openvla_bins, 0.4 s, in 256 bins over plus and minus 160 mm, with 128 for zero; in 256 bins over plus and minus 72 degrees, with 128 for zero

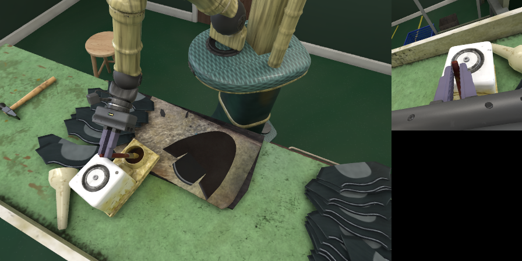R -254 62 630, -27 96 -5, -92 -24 30, 12. Camera 758, 0 -55 -84

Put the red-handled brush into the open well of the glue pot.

128 131 133 128 128 128 0
